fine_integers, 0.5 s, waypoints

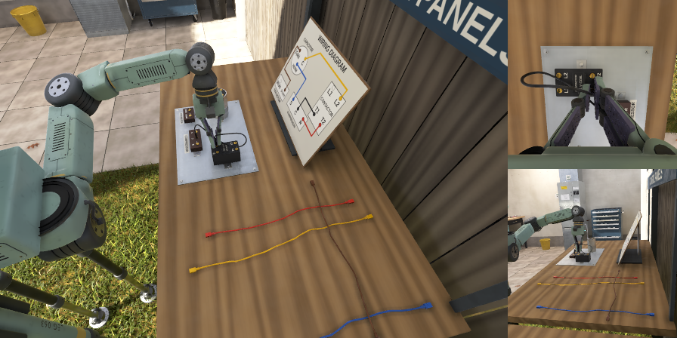R 617 189 932, -4 -25 -97, -98 21 -1, 6. Base. Camera 493 -393 1522, 25 57 -79, 91 -41 -1
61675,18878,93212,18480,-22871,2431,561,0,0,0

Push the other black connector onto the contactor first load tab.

61731,19005,91641,18563,-22908,2360,0,-9,-10,-2
